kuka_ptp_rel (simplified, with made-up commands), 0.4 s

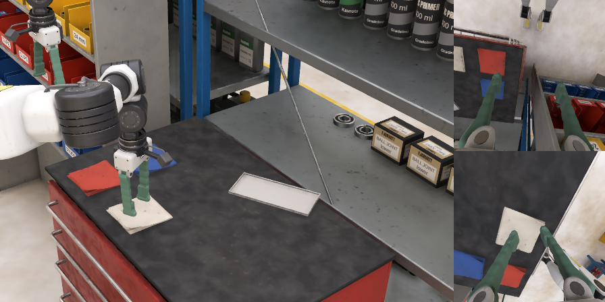R joints 137 59 -123 119 -75 8 28, 448 -409 66, 0 1 -100, -87 -49 -1, 50. L joints 164 -3 -124 105 -40 44 -158, 434 -2 227, 0 0 -100, 0 100 0, 124. Torso joints 530. Camera -195 -1588 1043, 52 67 -53, 80 -60 2

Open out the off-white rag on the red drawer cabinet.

R: PTP_REL {A1 0.28, A2 3.73, A3 2.15, A4 1.83, A5 -3.01, A6 -0.04, A7 21.59}
L: PTP_REL {A1 0.01, A2 0.08, A3 0.01, A4 0.11, A5 0.01, A6 -0.05, A7 0.01}
